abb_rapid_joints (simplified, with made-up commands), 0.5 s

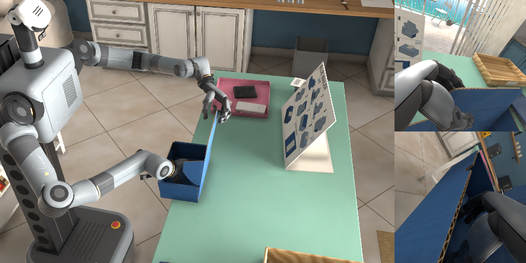R joints 44 43 -65 101 58 -35 -35, 576 4 800, 43 7 -90, -1 100 7, 66, tips 13 5 123, 27 87 124, 6 88 124, -13 41 66. L joints 38 52 -26 104 76 -51 63, 657 113 1045, -3 -83 -55, -99 -4 12, 40, tips 17 -18 124, 26 -74 125, 6 -73 125, -13 -40 67. Torso joints 633. Base. Camera 913 -1076 1985, -20 74 -64, 97 25 -2
T_ROB_R: MoveAbsJ [44.4,43.2,-65.3,100.8,58.4,-34.5,-35.3], v10, fine, tool0;
T_ROB_R: g_MoveTo 65.5;
T_ROB_R: Set_thumb [12.7,5.3,123.4];
T_ROB_R: Set_index [27.2,87.0,124.1];
T_ROB_R: Set_middle [5.6,87.6,124.5];
T_ROB_R: Set_ring [-13.2,40.6,66.0];
T_ROB_L: MoveAbsJ [37.6,52.3,-25.7,103.6,75.6,-50.8,63.5], v10, fine, tool0;
T_ROB_L: g_MoveTo 39.6;
T_ROB_L: Set_thumb [17.2,-17.6,123.8];
T_ROB_L: Set_index [26.0,-74.0,124.6];
T_ROB_L: Set_middle [5.6,-73.3,125.0];
T_ROB_L: Set_ring [-13.1,-40.2,67.1];
Set_torso [633.0];
Set_base [0.0,0.0,0.0];

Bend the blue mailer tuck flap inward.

T_ROB_R: MoveAbsJ [44.6,42.1,-66.7,98.1,60.2,-34.1,-37.6], v30, fine, tool0;
T_ROB_R: g_MoveTo 64.4;
T_ROB_R: Set_thumb [16.4,6.7,124.0];
T_ROB_R: Set_index [27.2,87.4,124.5];
T_ROB_R: Set_middle [5.6,87.8,124.5];
T_ROB_R: Set_ring [-13.2,40.6,65.2];
T_ROB_L: g_MoveTo 21.5;
T_ROB_L: Set_thumb [17.3,-26.0,123.9];
T_ROB_L: Set_index [25.6,-64.4,124.6];
T_ROB_L: Set_middle [5.6,-61.6,125.0];
T_ROB_L: Set_ring [-13.0,-40.2,67.1];
Set_torso [632.0];
